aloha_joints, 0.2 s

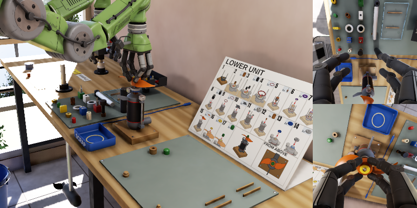R joints -25 32 18 63 121 147 36, 570 32 205, 0 0 -100, -33 94 0, 9, tips 19 -12 146, 18 13 146, -18 12 146, -18 -12 146. L joints 5 2 63 49 119 149 -66, 549 240 224, 0 0 -100, 100 0 0, 65, tips 19 41 146, 18 -41 147, -18 -41 147, -18 41 147. Torso joints 817. Base. Camera 20 -906 555, 52 77 -38, 84 -55 4
[0.090, 0.029, 1.096, 0.856, 2.079, 2.600, -1.152, 0.52, 0.019, 0.041, 0.146, 0.018, -0.041, 0.147, -0.018, -0.041, 0.147, -0.018, 0.041, 0.147, -0.436, 0.564, 0.308, 1.094, 2.106, 2.570, 0.634, 0.07, 0.019, -0.012, 0.146, 0.018, 0.013, 0.146, -0.018, 0.012, 0.146, -0.018, -0.012, 0.146, 0.817, 0.000, 0.000, 0.000]

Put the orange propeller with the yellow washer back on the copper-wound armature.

[0.090, 0.029, 1.096, 0.856, 2.079, 2.600, -1.152, 0.52, 0.019, 0.041, 0.146, 0.018, -0.041, 0.147, -0.018, -0.042, 0.147, -0.018, 0.041, 0.147, -0.438, 0.567, 0.281, 1.101, 2.137, 2.532, 0.665, 0.00, 0.018, -0.009, 0.145, 0.019, 0.007, 0.144, -0.017, 0.009, 0.145, -0.017, -0.009, 0.144, 0.817, 0.000, 0.000, 0.000]
